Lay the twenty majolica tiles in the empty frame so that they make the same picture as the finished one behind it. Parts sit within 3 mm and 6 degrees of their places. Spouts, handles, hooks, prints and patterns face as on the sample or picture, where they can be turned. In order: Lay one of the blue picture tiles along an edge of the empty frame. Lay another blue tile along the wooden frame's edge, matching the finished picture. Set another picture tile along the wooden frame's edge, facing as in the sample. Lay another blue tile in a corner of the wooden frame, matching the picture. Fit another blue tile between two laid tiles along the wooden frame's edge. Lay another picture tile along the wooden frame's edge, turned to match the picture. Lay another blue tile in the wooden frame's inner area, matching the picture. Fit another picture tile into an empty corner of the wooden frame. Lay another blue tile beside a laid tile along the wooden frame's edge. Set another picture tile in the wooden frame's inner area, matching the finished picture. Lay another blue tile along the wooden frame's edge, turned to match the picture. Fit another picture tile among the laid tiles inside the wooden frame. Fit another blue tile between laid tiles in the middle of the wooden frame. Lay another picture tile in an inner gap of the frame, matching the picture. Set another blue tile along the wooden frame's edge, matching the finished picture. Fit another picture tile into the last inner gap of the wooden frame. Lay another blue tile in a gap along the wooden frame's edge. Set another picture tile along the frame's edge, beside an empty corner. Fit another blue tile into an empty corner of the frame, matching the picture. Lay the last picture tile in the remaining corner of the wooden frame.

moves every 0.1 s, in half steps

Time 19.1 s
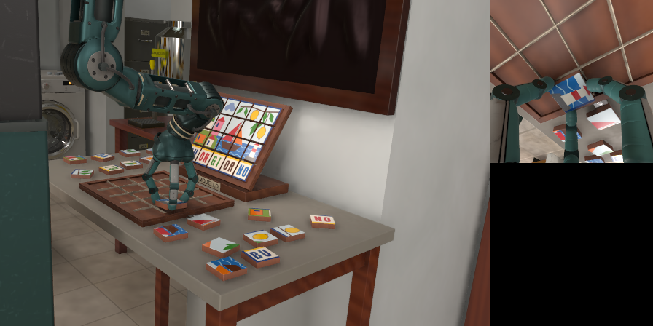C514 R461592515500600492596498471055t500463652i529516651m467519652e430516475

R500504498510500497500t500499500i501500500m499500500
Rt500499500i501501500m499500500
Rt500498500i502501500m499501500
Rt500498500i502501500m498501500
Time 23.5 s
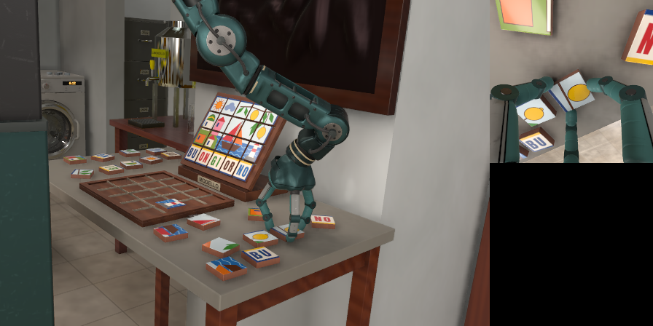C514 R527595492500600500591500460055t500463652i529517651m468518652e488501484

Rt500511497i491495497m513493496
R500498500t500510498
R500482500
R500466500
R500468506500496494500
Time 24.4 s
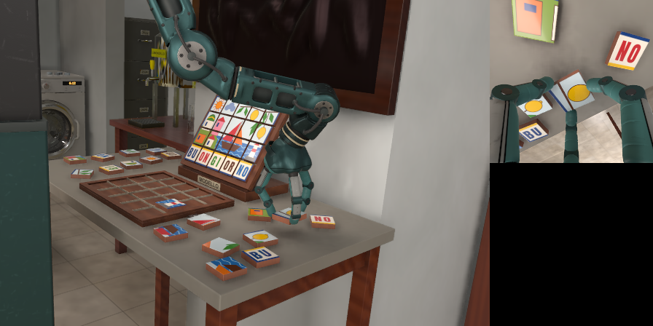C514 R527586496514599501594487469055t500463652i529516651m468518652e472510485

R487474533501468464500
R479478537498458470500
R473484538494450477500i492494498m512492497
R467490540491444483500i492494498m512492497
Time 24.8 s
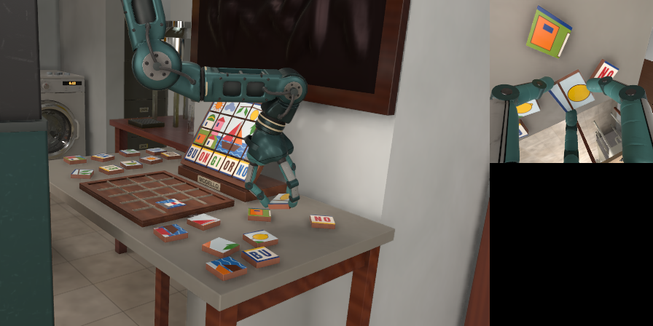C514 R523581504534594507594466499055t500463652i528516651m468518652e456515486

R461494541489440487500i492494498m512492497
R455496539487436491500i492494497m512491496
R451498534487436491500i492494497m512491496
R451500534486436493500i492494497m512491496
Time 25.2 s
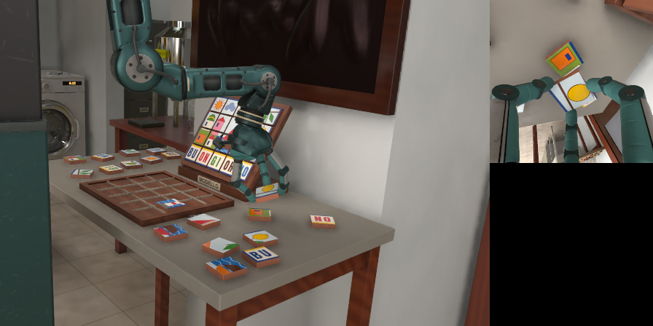C514 R514580513537592516580460546055t500463652i528516651m468518652e446516485

R453502535484436495500i492494497m512491496
R455502533482436499500i492494497m512491496
R457504533482436501500i492494497m512491496
R459504533480438502500i492494497m512491496
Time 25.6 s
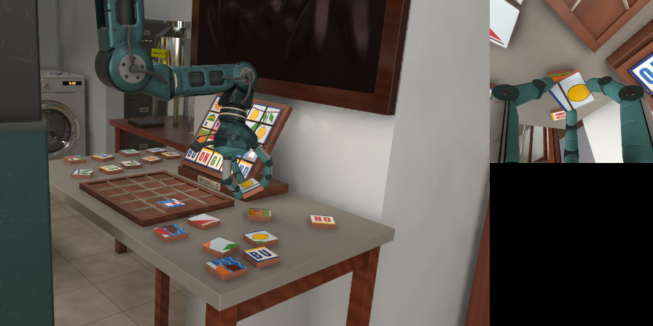C514 R503581520529593520546468583055t500463652i528516651m468518652e442516484

R459506533480438504500i492494497m511491496
R461506533479438506500i492494497m511491496
R464506531477438506500i492494497m511491496
R464506531477438506500i492493497m511491496
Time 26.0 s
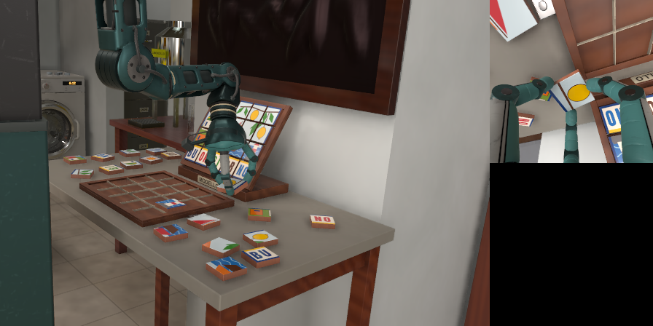C514 R494582527517597515503484599055t500463652i528516651m468518652e442516486

R463508533477436506500i492493497m511490496
R463508533477436506500i492493497m511490496
R464506531480438504500i492493497m511490496
R464506531484436503500i492493497m511490496
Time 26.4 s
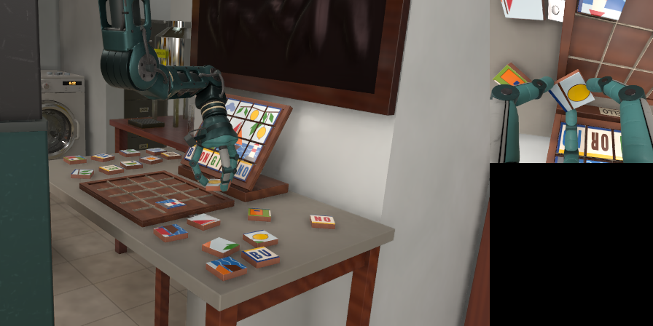C514 R486584534508600504456500590055t500463652i528516651m468518652e443516490

R462506531488436501500i493493497m511490496
R462506529492436499500i493493497m511490496
R464506529494436498500i493493497m511490496
R470506526496442498500i493493497m511490496
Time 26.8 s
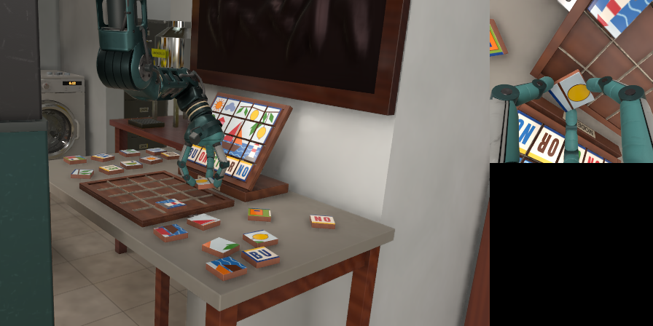C514 R478586541508600499418507557055t500463652i528516651m468518652e441516489

R474504522498452498500i493493497m511490496
R481504517498464500500t500511497i493493497m511490496
R489504511498476500500i493493497m511490496
Ri493493497m511490496
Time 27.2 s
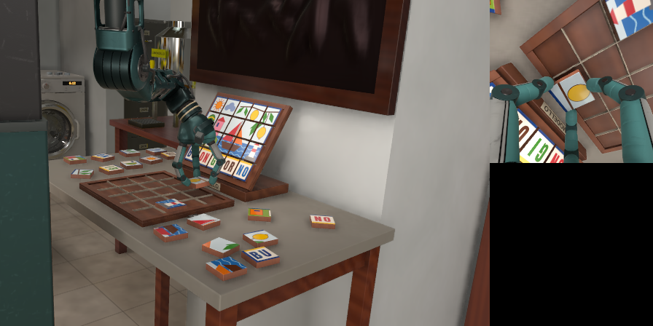C514 R473586545509600499405509531055t500463652i528516651m468518652e440516487

R498500500500498500500i493493497m511490496
Ri493493497m511490496
R500500500i493493497m511489496
R500502500i493493497m511489496
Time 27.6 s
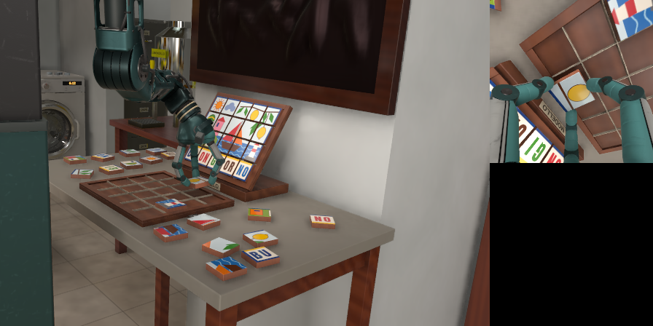C514 R473587545509600499405509530055t500463652i528516651m468518652e440516487

R500512500i493493498m510489496
R500522500i493493498m510489496
R500522500i493493498m510489496
R498516498i493493497m510489496
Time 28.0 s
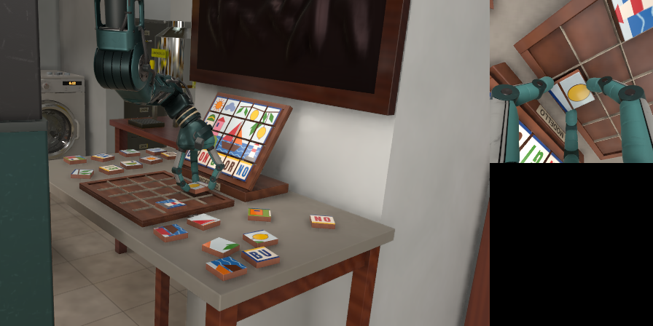C514 R473590545509600499405509530055t500463652i529516652m468518652e440516488

R496508500i493493497m510489496
R494502500t500508498i495494498m508492497
R498504500501500508500t500503499i498498499m503497499
R502506498503500516500t500499500i501500500m499500500
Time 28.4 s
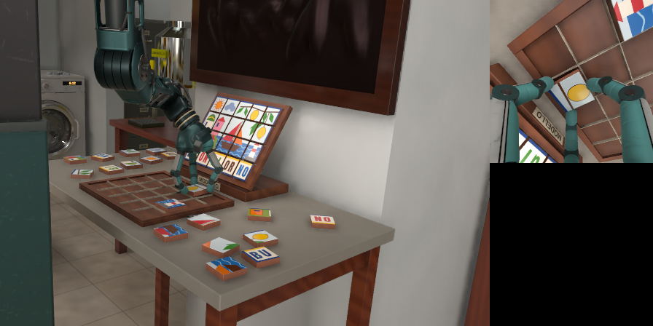C514 R472592545507600500405506530055t500462652i529517652m468519652e440516488

R504504500503500512500t500499500i501501500m499501500
Rt500498500i502501500m499501500
Rt500498500i502501500m498501500
Rt500496500i505503500m496502500
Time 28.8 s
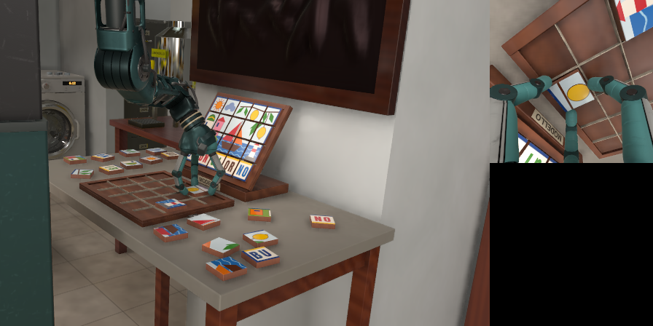C514 R473592545501600501405501530060t500460652i531518652m466520652e440516488

Ri506503500m497502500
Rt500498500
hold
hold
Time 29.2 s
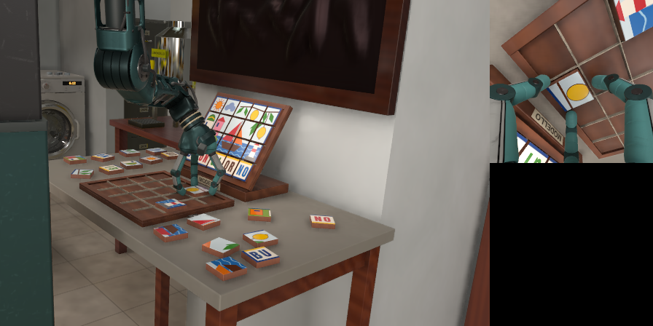C514 R472592545501600501405501530068t500457652i536521652m463521652e440516488

R500478500
R502460498
R513466489500496500500
R530480478500494500500t500497500i503502500m497502500
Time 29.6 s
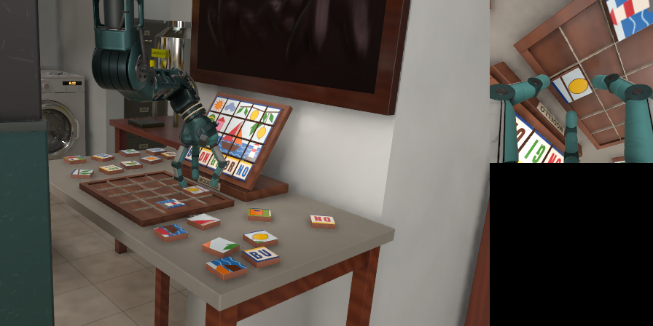C514 R474586544501600501404501529068t500457652i536521652m463521652e440516486

R549488466498490500500
R565492457498486502500t500498500m498501500
R578496448498482502500
R587500442500482500500
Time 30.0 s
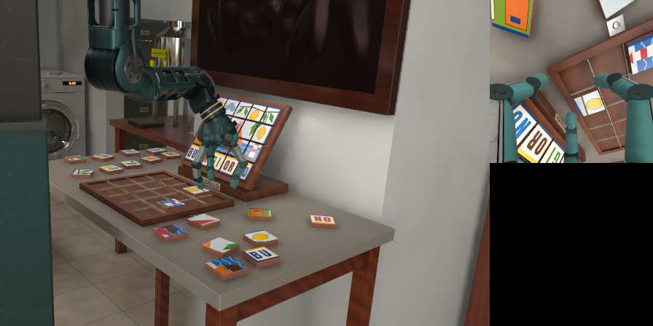C514 R487585535499600500402499519074t500454652i539523652m461523652e438516481

R589502441500482498500
R585506440498480498500
R574514449498482498500
R561520458500486498500
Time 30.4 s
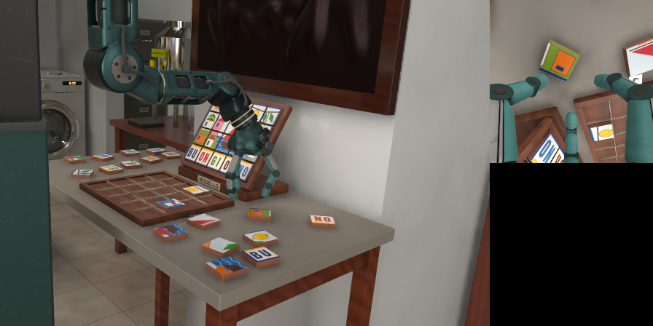C514 R505586522500600500400500505074t500454652i539523652m461523652e438516482

R544520471500492498500
R527516482500496498500
R513510491500496500500
hold
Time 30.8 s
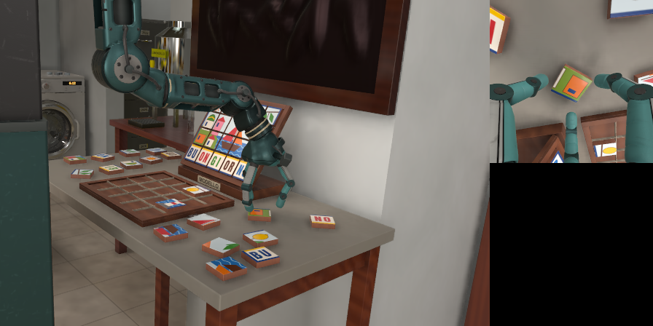C514 R512590517500600500400500500074t500454652i539523652m461523652e440516483

hold
hold
R500518500t500501500i498499500m502499500
R500534500500502500500t500505499i494496499m507496499
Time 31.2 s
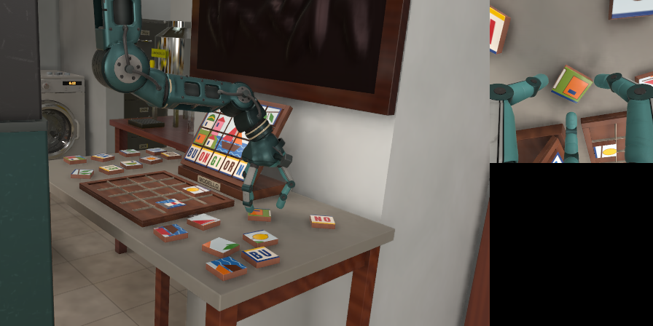C514 R512591517500600500400500500074t500455652i539522652m461522652e441516484

R500528500t500505500i496498500m504498500
R500514500t500509501i493496501m507496501
R500506500t500509501i497498501m503498501
Rt500504500i497498501m504498500
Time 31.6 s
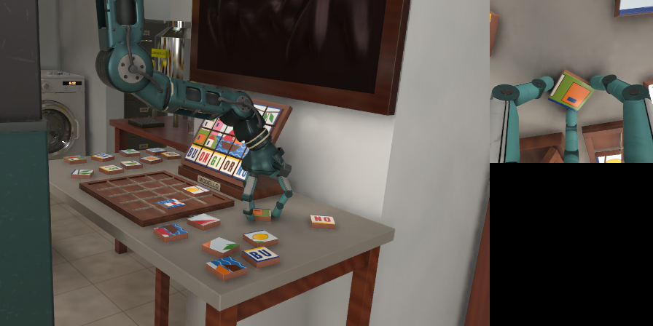C514 R512595517500600500400500501059t500464653i533519652m467519653e442516484

hold
Rt500503499i493496499m507496498
Rt500508497i489493496m512493496
Rt500509497i487492495m514492495
R500498500
R500482500i487493496
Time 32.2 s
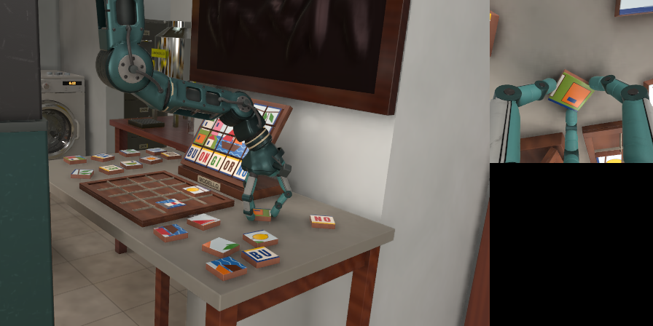C514 R512595517500600500400500501055t500467651i532519652m468518652e442516484

R498464500
R486462505500496500500
R471466512500492500500
R452472520500488500500
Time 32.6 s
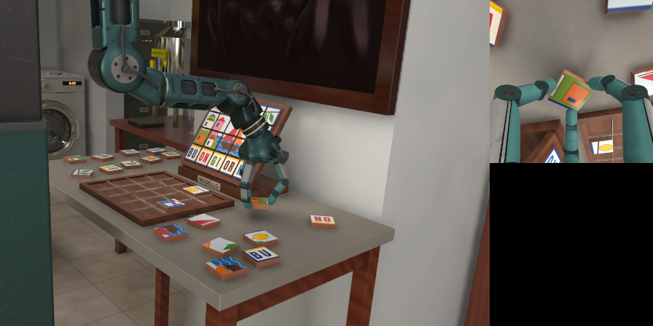C514 R509588519500600500400500498055t500467651i532519652m468518652e438516482

R434478529500486500500
R415486536500480502500
R404494543500476502500
R398498544500476502500
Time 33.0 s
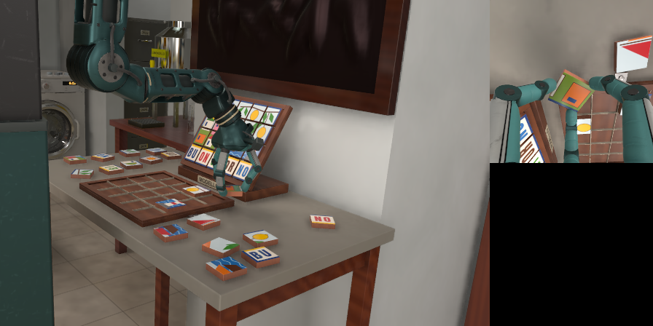C514 R492584526500600499401500483055t500467651i532519652m468518652e432516474

R396500544502476504500
R398500544502476504500
R398500546502476504500
R396502546502476506500
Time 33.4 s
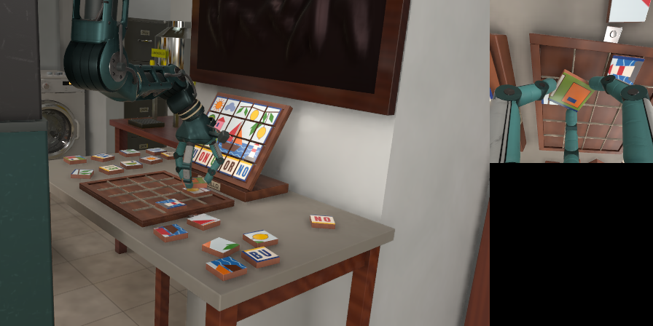C514 R469584536499600500406499465055t500467651i532519652m468518652e435515468

R396502546502476506500
R396502546502476506500
R396502546502476506500
R396502546502474506500
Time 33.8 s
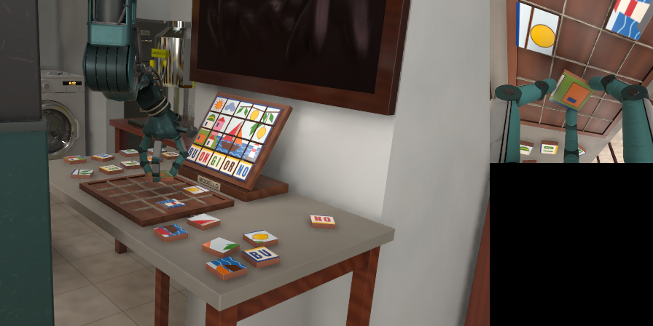C514 R446584546496600500414497449055t500467651i532519652m468518652e440516472

R398504546502476506500
R409506541501478508500
R425508534502482506500i487494496m514493496
R446508526502488504500i487494496m514494496
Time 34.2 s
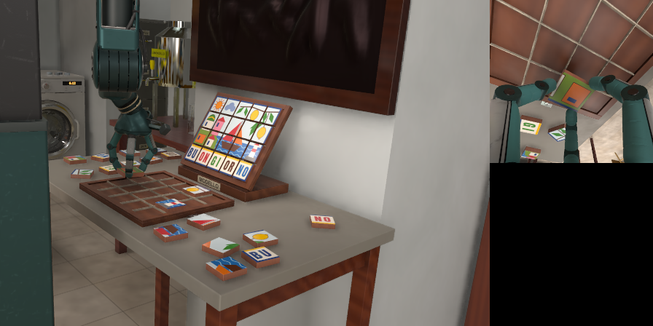C514 R427586555493600500424495435055t500467651i532519652m468518652e439516482

R465506515502492504500i487494496m514494496
R483504507i487494496m514494496
R496502502500498502500i487494496m514494496
Ri487494496m514494496
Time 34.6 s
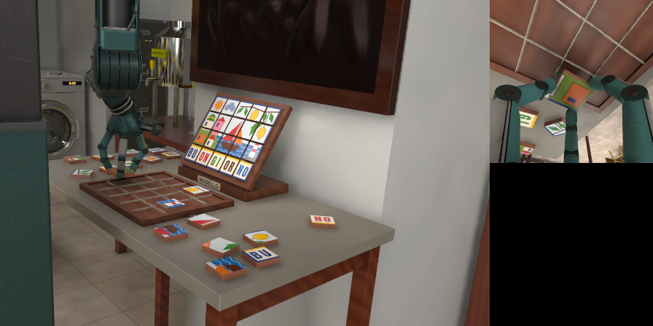C514 R422587557491600500427494432055t500467651i532519652m468518652e438516485

Ri487494496m514494496
R500500502i487494496m514494496
R500512502i487494496m514494496
R500522500500498500500i487494496m514494496
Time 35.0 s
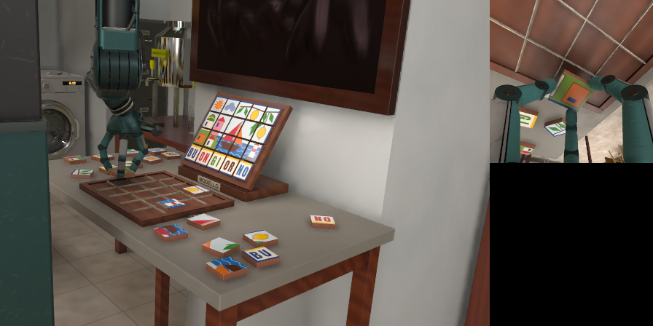C514 R422588557491600500427493432055t500467651i532519652m468518652e438516485

R502522500i487494496m514494496
R504516500i487494496m514494496
R506508498i487495496m514494496
R506504498500500498500t500505499i490496498m511496497
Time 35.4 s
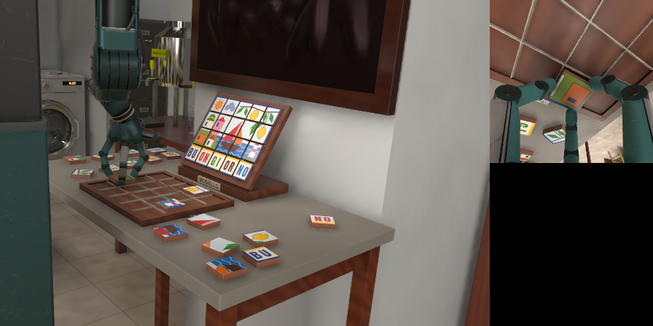C514 R423591557491600500427493432055t500467651i532519652m468518652e438516485

R502504498500500494500t500502499i496499499m504498499
R498504500503500490500t500499500i501500500m499500500
Rt500499500m499501500
R500502500t500498500i501501500m499501500
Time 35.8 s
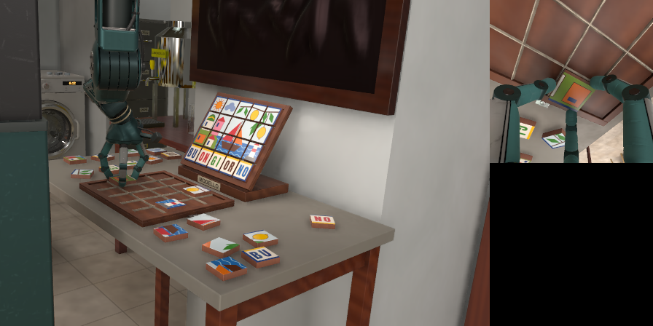C514 R423592557496600501427498431058t500466651i534520652m467519652e438516486

Rt500497500i502501500m498501500
Rt500494500i504502500m496502500
Rt500494501i504502500m496503500
Rt500495501i502501500m498501500
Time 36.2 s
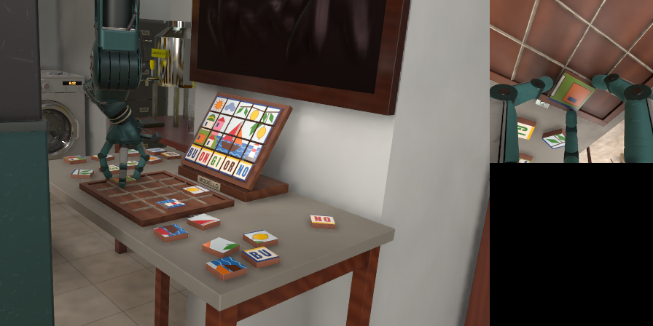C514 R423592557496600501427498432066t500460652i537521652m464521652e438516486

hold
hold
R500478500t500499500
R498458500500498500500
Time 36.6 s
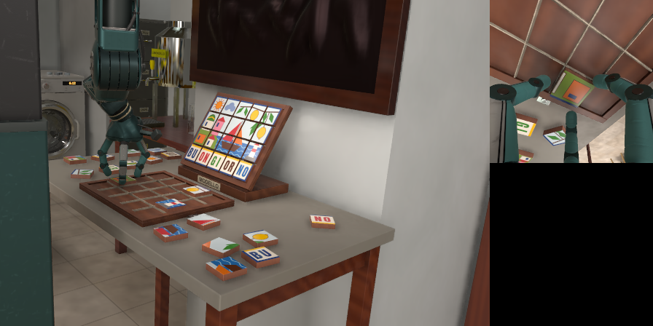C514 R423589557496600501427498431069t500458652i537522652m463521652e438516486

R488466505500490498500
R475482514500480498500t500497500i502501500m498501500
R458490525500468496500
R445492532500456496500
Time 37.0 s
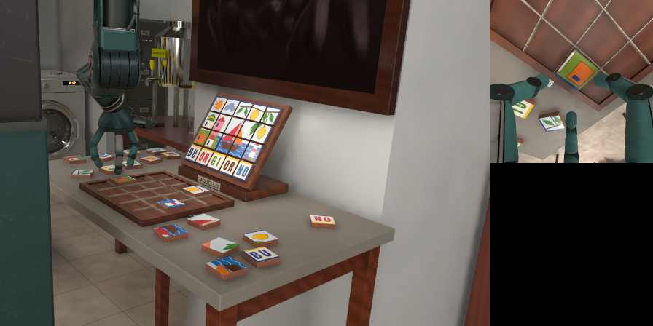C514 R416585561498600501442499419073t500455652i539522652m462522652e437516487

R435494539500448496500
R429500541500444498500
R429504541500442498500
R431508539500444498500
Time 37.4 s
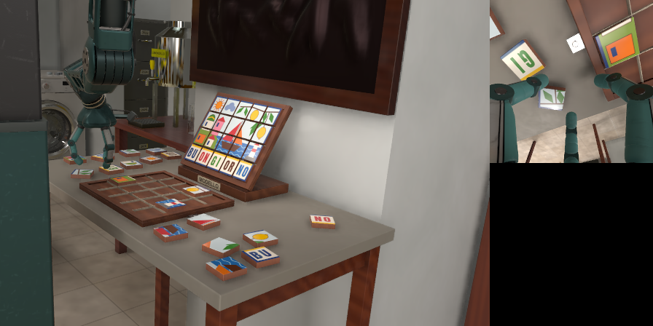C514 R401585570501600500481500402074t500455652i539523652m461522652e431515496

R437512535500450500500
R450516530500460502500
R464518521500470502500
R477514512500480500500
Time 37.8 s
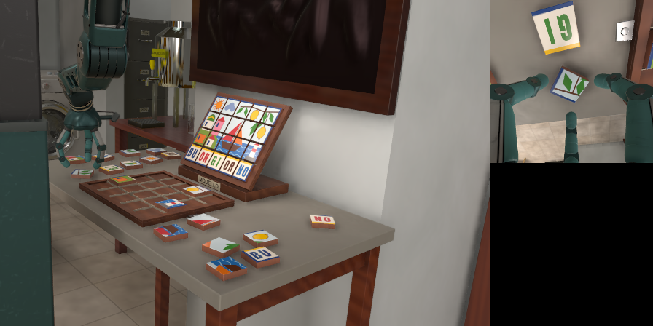C514 R390589576501600499509499400074t500455652i539523652m461522652e426513504

R490508505
R498502502502498502500
R502500498
hold
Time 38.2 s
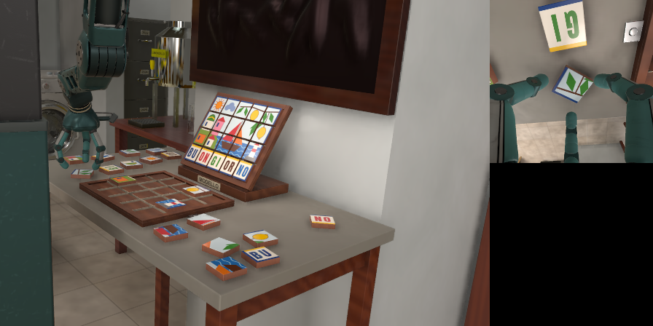C514 R390590576500600500512500401074t500455652i539523652m461522652e425512505

R500502500
R500518500t500504500i495497500m505497500
R500532498500498500500t500502500i498499500m502499500
R500528498t500507500i494497500m506497500
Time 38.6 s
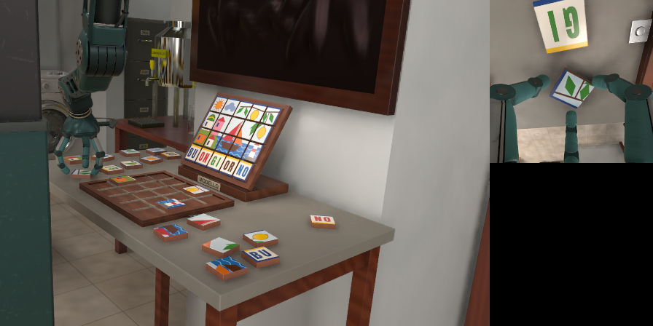C514 R390594576500600500513500401068t500457652i537521652m464521652e424512506

R502514500500500500500t500510500
R502506500t500505500i496498500
Rt500505500i496498500m504498500
R500500500t500502500m503498500
Rt500505498i493496498m507496498
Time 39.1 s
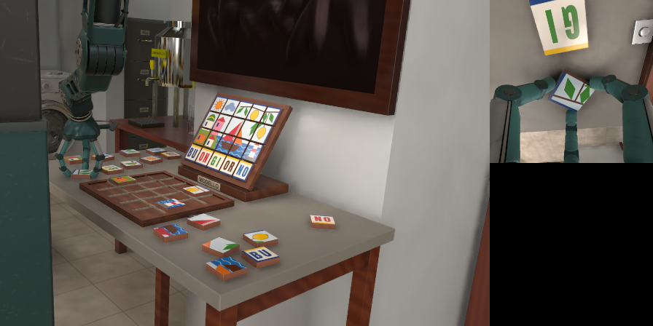C514 R390595576500600500512500401058t500465653i533519653m467519652e424511507

Rt500508497i488493496m512493496
Rt500509497i487493496m513493496
R500496500t500508498
R500480500t500507498
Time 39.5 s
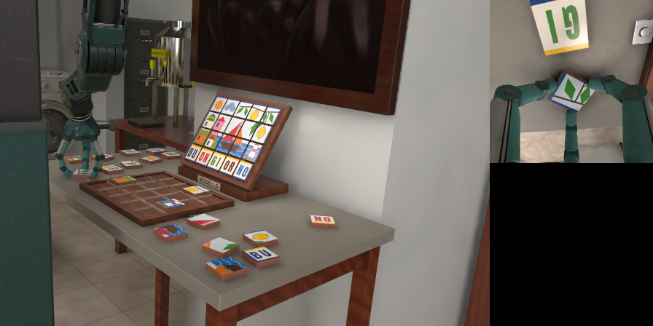C514 R390595576500600500512500401055t500467652i532519652m468519652e424512507

R502466498500502500500
R512464495500510500500
R525470488500520500500
R542474481500532500500
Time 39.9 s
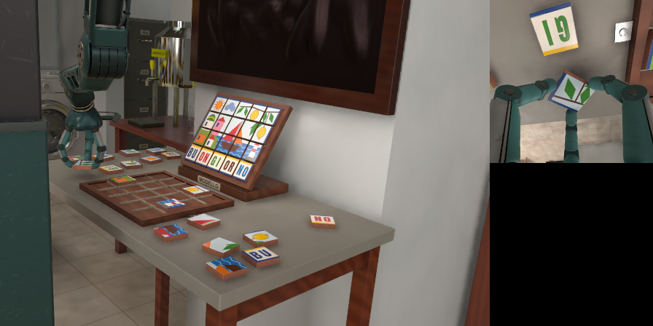C514 R392588575500600500504500400055t500467652i532519652m468519652e427513503

R558478474500544500500
R571484469498554498500
R579492466498560498500
R583496464500564498500
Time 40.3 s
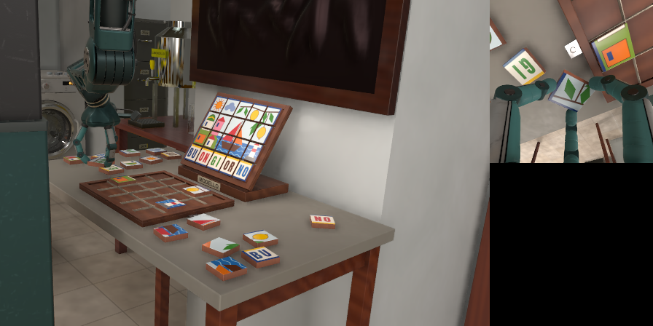C514 R407584568500600500466500406055t500467652i532519652m468519652e432515495

R585500462500566498500
R583500462500566498500
R583500462500564496500
R583500462500564496500
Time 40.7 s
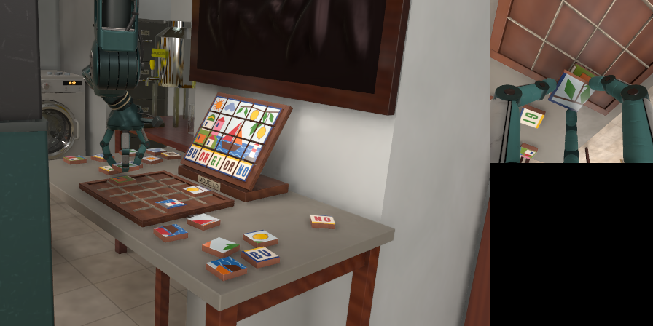C514 R426584560501600500425501434055t500467652i532519652m468519652e437516488

R583500464500564496500
R583500464500564496500
R583502462500566496500
R583502462500566496500
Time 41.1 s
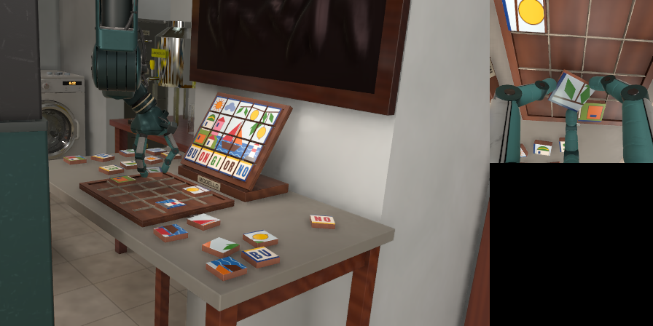C514 R444584551503600500402503479055t500467652i532519652m468519652e439516484

R583500464500564496500
R583500464502564496500
R583502462502564496500
R583504462502564494500
